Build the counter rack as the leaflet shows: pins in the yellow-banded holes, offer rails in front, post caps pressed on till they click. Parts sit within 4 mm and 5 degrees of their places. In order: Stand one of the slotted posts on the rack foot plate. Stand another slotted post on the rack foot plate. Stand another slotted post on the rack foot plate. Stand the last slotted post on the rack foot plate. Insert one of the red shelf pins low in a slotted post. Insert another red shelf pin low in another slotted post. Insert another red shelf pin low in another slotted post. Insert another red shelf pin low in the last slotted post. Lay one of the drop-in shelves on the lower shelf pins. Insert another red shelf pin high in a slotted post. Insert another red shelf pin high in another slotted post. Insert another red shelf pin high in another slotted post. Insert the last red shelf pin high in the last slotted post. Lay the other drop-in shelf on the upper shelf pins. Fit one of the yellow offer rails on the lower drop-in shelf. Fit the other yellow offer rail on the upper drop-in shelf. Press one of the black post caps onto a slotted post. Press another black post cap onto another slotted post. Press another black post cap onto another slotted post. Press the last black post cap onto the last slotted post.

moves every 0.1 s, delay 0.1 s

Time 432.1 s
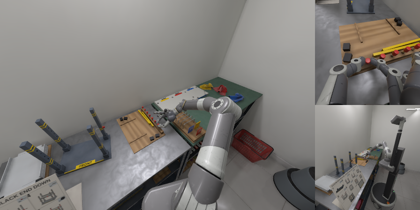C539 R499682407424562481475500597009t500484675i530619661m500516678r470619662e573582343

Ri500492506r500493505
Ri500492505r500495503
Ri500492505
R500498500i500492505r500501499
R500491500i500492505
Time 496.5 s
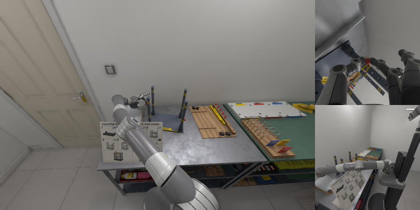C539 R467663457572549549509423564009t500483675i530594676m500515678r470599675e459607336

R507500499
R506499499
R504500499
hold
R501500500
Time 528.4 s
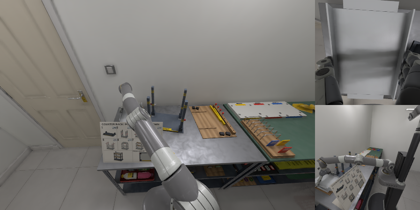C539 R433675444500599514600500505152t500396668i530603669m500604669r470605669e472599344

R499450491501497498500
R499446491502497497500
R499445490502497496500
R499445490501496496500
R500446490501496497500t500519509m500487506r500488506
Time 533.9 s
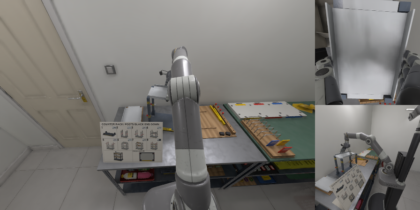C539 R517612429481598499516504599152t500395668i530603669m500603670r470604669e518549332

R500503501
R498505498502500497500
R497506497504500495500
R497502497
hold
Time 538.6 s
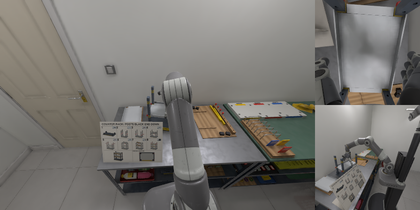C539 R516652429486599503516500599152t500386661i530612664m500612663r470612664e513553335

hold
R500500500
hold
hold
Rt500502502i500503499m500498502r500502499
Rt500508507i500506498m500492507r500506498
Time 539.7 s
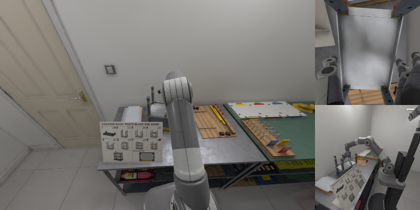C539 R516650429486599502516500599152t500404674i530620660m500593677r470622659e513553334

Ri500503498
R500499500t500503500i500503498m500497500
R502490501500501501500t500511500m500488500
R505477502501502503500t500511500i500501499m500488500
R511463503503504506500t500510499m500489499
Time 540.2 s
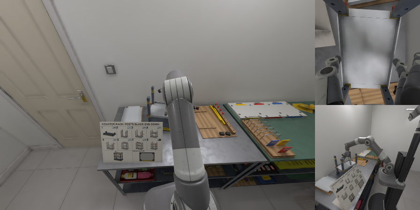C539 R517647430485599503517500599146t500414677i530624657m500583679r470624657e514552334

R517453505504506509500t500508499m500489500
R522447507505508512500t500507499m500488500
R524447508505508513500t500507500m500488500
R530451507506509513500t500507500m500488500
R537457506507511513500t500507500m500488500
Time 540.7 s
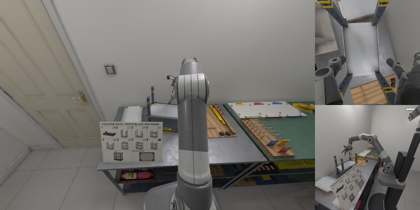C539 R527620433468594515530495595116t500426676i530625657m500565678r470624657e523546329

R547467505508512513500t500508500m500488500
R554477504509512512500t500508500m500488500
R557489503509512510500t500509500m500488500
R559497502508511509500t500510500m500488500
R559504500508511508500t500510500m500488500e522503499
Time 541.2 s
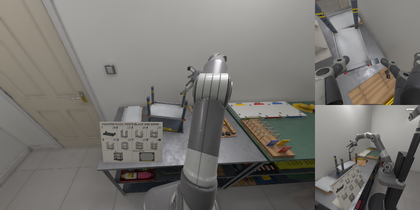C539 R555606436455581537552490585087t500437676i530625657m500547678r470624657e538544324

R559510499508512507500t500510500m500488500
R558513499508512506500t500510500m500488500
R558514499508511506500t500509500m500488500
R557518499509512506500t500511500m500488500
R554522499509513507500t500512500m500495500
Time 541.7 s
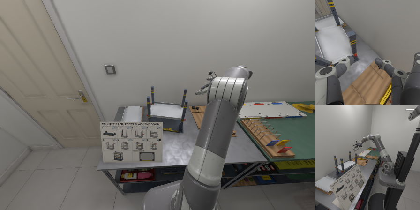C539 R587612436455568558570486570056t500450676i530625657m500529678r470624657e551547324

R549530499508513507500t500512500m500495500
R545538500506514506500t500513500
R542542501504516505500t500513500
R541541502502517504500t500513500
R541539504500517503500t500504499i500499501m500493498r500499501e511519513
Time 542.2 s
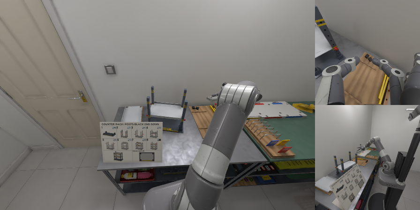C539 R613631436466556576587489548032t500468676i530625657m500523678r470624657e564555327

R543539505498518503500t500503500i500501500m500499500r500501500e509521515
R543539506497518503500t500504499i500500501m500496499r500499500
R542538506497518502500t500510498i500494505m500491497r500496503
R542538506497519502500t500503500i500499500m500503501r500501499
R542538506497519502500
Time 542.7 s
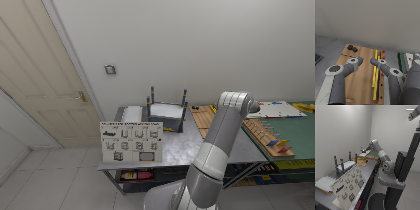C539 R638652439488558581598496518015t500477675i530622660m500515676r470619662e571568334

R540539506498517502500m500507502r500505496
R537538506498516501500r500504496
R527533505498513501500i500501500
R515525504499508500500r500502498
R506514502
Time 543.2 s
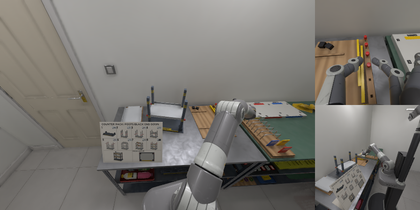C539 R658672441507561579600501491023t500476676i530626656m500522678r470624657e578584340

hold
hold
R499499501500501500500
hold
R499500500
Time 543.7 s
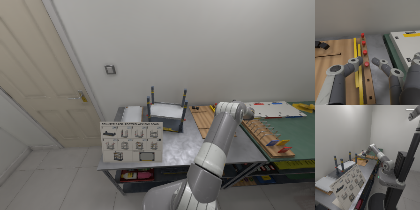C539 R659674442509561578599501488023t500476676i530625657m500522678r470625656e578586341

hold
R499500500
R499505500
R498511500
R499514500
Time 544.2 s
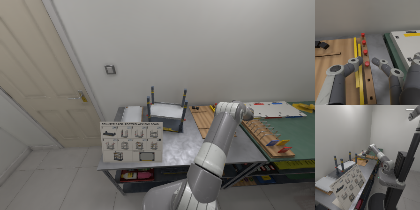C539 R659675442509561578599501488023t500476676i530625657m500522678r470625656e578586341

R499513500500500499500
R500511499
R499509499
R500506500
hold
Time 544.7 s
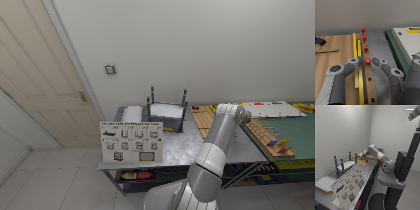C539 R658682442509561578599500488023t500476676i530625657m500522678r470625656e579589342

hold
Rt500503500m500497500
Rt500505500m500495500
Rt500505500m500495500
Rt500505500m500495500
Rt500505500m500495500
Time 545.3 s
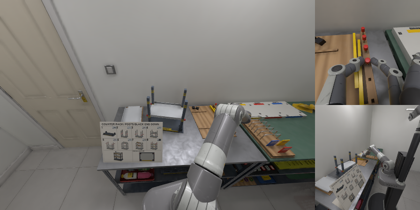C539 R658682442509561578599500488015t500480676i530625657m500518678r470625656e580590342

Rt500501500m500499500
Rt500506497i500498501m500489495r500497503
Rt500514494i500495504m500477489r500493506
Rt500521490i500493506m500467483r500493506
Ri500492506m500469484r500492506
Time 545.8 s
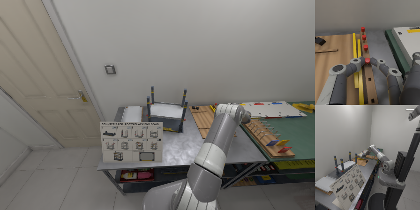C539 R658682442510561578599500488010t500482675i530621660m500515678r470621660e580590342

Ri500492506m500469484r500492506
Rt500520491i500492506r500492506
Ri500492505r500492505
Ri500492505r500492505
R499499500i500492505r500492505
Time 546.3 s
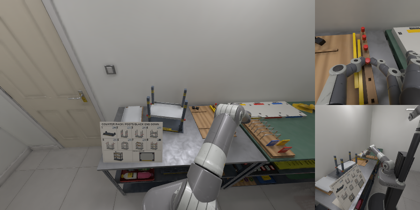C539 R658682442510561578599500488009t500483675i530609669m500515677r470609669e580590342

R499492500i500492505r500492505
R500484500i500492505r500492504
R500480500
R499481500e493492501
R500488500i500499500r500496501e495495501
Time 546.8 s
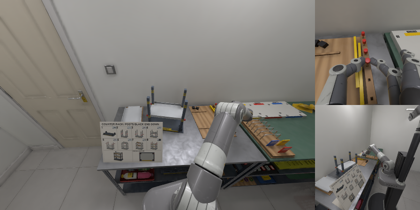C539 R658675442510561578599500488009t500483675i530598675m500515677r470598675e578587341

R500495500
hold
Ri500498500
R499499500
R495490501499499500500
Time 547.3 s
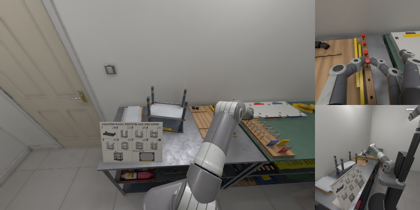C539 R658673442509561578599500488009t500483675i530596676m500515677r470594676e577585341

R490479503498499499500
R479467506497498497500
R468458509497497496500
R463454511496497495500
R460454511495497495500
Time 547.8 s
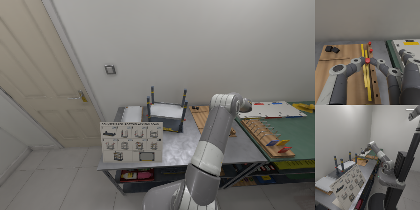C539 R648658445510564576600495492009t500483675i530595676m500515677r470594676e569575341

R458455512494496495500
R458456512494496494500
R457457512494496494500
R455458513494496495500e462484497
R454460513494496494500e462488498
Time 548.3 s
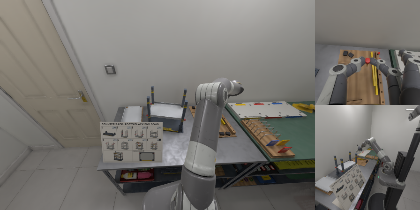C539 R625634451512570570599484500009t500483675i530595676m500515677r470594676e548559339

R452462513494496494500e463489496
R449465512495496494500e465491496
R447468511495496494500e465493496
R445474511494496494500
R443478511494496494500
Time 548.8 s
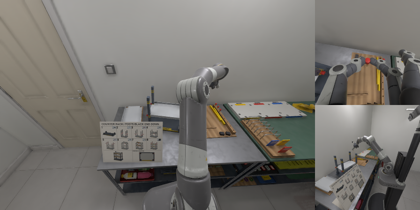C539 R598614457515575564596473509009t500483675i530595676m500515677r470594676e528553336

R440485511495496493500
R439490510495496493500
R438493509496496493500
R439494509497497491500
R439492508498497490500
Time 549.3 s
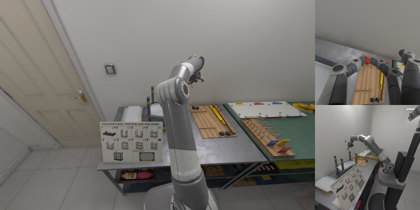C539 R565608462520578559591462518009t500483675i530595676m500515677r470594676e509553333

R438491509499497489500e457512495
R439491509501497487500
R439490509502497486500
R439489508503498485500
R440489508503498485500
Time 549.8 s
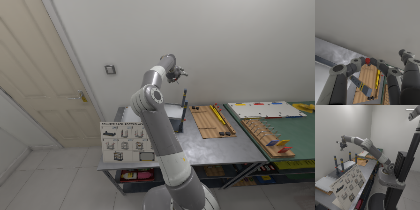C539 R532603467535571561578442522009t500483675i530595676m500515677r470594676e486559330

R439491508503498484500
R439493507503498483500
R438499504503497482500
R438505501502497481500
R440513496500498480500
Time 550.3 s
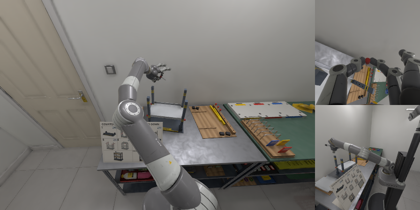C539 R499599471552554567555419522009t500483675i530595676m500515677r470594676e466575327

R444521491498499479500e473547498
R449530486496500480500
R455537482495500481500
R463541479494500481500
R469542477494501481500
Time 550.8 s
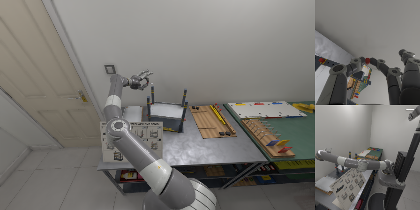C539 R470613464567535565521406528009t500483675i530595676m500515677r470594676e451598325

R483532481495501486500
R499519488497501492500
R507507494
hold
hold
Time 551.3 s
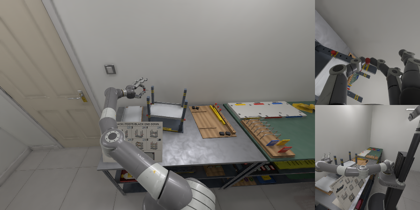C539 R465625457573526563505406533009t500483675i530595676m500515677r470594676e445611319

hold
hold
R501500500499500500500
R502500500
R507501500500500499500
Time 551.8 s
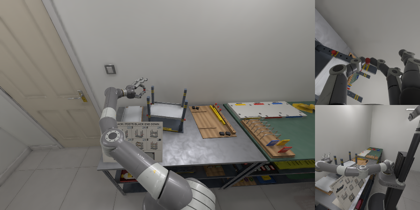C539 R465625457573527563505406534009t500483675i530595676m500515677r470594676e445610319

R510503499
R509502498500500499500
R509500498
R509500498
R507500499
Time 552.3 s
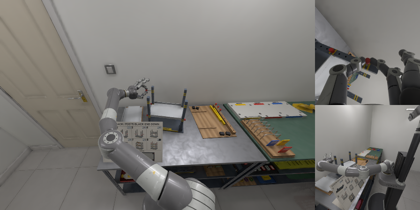C539 R470625456574526563503406534009t500483675i530595676m500515677r470594676e444610317

hold
hold
R507500499
R514499498
R516499497
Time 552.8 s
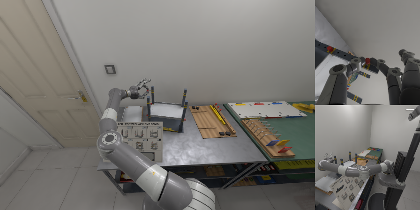C539 R473626456574525563503406534009t500483675i530595676m500515677r470594676e443610316

R513500497t500515494i500499501m500476489
R507500498t500505498i500499500m500491497
Rt500499500i500500499m500501500
Rt500498500i500501500m500502500
Rt500497500i500501500m500503500
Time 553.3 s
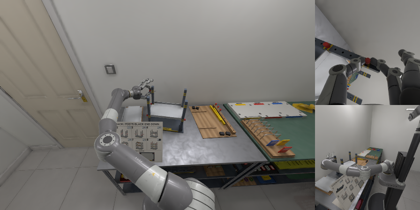C539 R477625455574526563503406534012t500482675i530594676m500517678r470594676e442609314

Rt500496500m500503500
Rt500494500i500514493m500505500r500514493
Ri500520489r500517491
Ri500519488r500521488
Ri500513490r500515490
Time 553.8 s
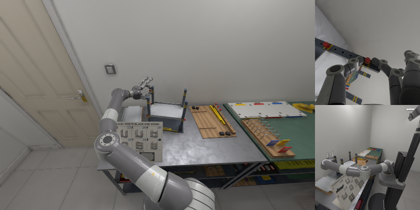C539 R478625455574525563503406534023t500476675i530611668m500523678r470608669e442609314

Ri500510492r500512491
Ri500508494r500508493
R499500500i500505496
R492500502r500503497
R486501503
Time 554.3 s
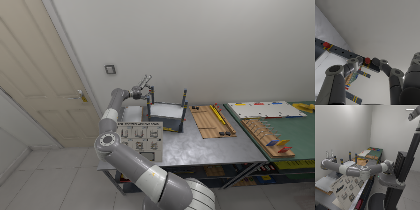C539 R477625455574526563503406534025t500475675i530624658m500523678r470623658e442609314

R487504501i500502498
R492508498r500501500
R497510495
R501511494
R506509495
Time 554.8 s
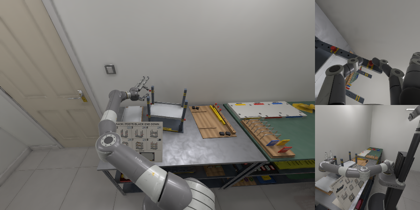C539 R472629454574525563503406534025t500475675i530623659m500523678r470626656e442611314

R510505497
R510501498e497504496
R508500498e498502497
Rm500501500
R503500500
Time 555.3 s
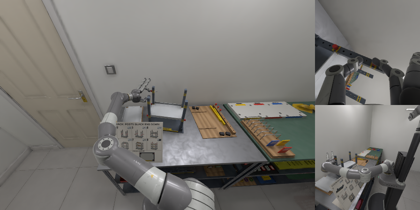C539 R476631453573525563503406534025t500475675i530623659m500524678r470625657e440613311

R495500502
R487500503
R489500502
hold
R500499500
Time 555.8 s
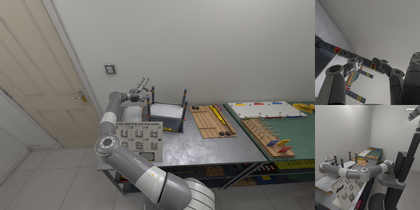C539 R472631453574525563503406534025t500475675i530623659m500524678r470625657e441613313

hold
R500500500
R500498499i500502498
R499489496501500502500t500502500i500501499m500495499r500499501
R499478492502501504500t500499500i500502498m500501500r500500499
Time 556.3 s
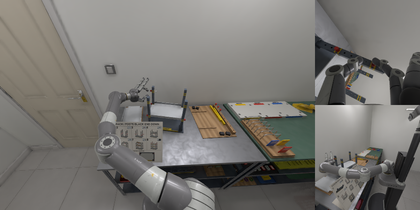C539 R471630453574526563504406534025t500475675i530622659m500524678r470625657e441613313

R507464485502502506500t500502500i500502498m500496499r500499501
R518453480503502508500t500500501i500504496m500501501r500501499
R527449478504502510500r500504497
R532451480505503510500r500503497
R540458486507504510500r500501499
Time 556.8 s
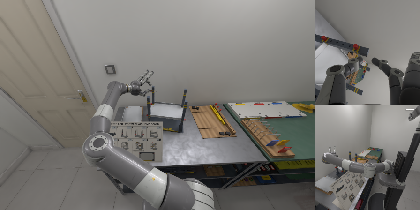C539 R480608444571532562518406528024t500475676i530622660m500522678r470624658e440597304

R548465492509505510500
R555474499510507511500
R558483505511507511500e509489511
R560490511512507509500
R559496514512507509500
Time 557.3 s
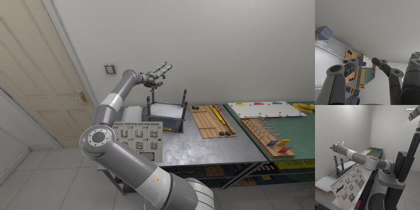C539 R508593442571535561539408507024t500475676i530622660m500523678r470625657e444583302

R559500516512507509500
R560503517512508509500
R559505517512507509500
R558507517512506508500
R559508514511506509500
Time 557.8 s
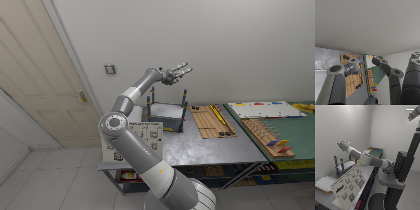C539 R541594451574535558554418481024t500475676i530622660m500523678r470624657e453582318

R559511513511506509500
R560513510510506509500
R559515507509505510500
R558517504508504510500
R558521501507504510500
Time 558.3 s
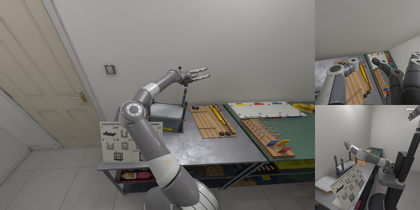C539 R574601456574537556563434459024t500475676i530622660m500523678r470624657e468581333

R556525498506503511500
R555528496506503511500
R553531496506504511500
R550535498506505511500
R547538499506506510500
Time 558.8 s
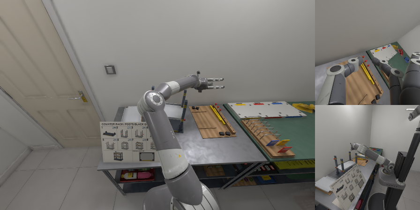C539 R604616455571545554571453447024t500475676i530622660m500523678r470624657e488573343

R546540499506507510500
R545542500506507511500
R544544501507508511500
R542545502507508510500
R540548502506508510500
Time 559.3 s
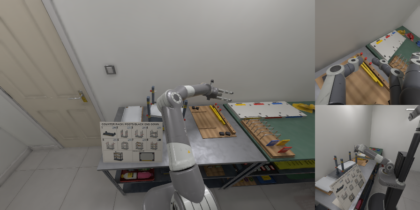C539 R630639454569552550568475431024t500475676i530622660m500523678r470624657e509579353

R539548502506509510500
R539548502506509510500
R536548502506508510500
R533546501505507509500
R523539501504505506500
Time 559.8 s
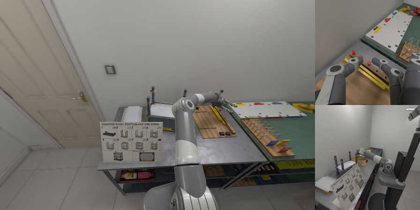C539 R651664454567560544558495419024t500475676i530622660m500523678r470624657e531596361

R513529501502502503500
R504515501501500502500
hold
hold
R499501500
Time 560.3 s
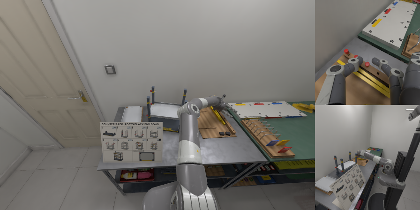C539 R657674455566562543555500416024t500475676i530622660m500523678r470624657e539605362

hold
hold
R500506500
R500513500500501499500
R500515500
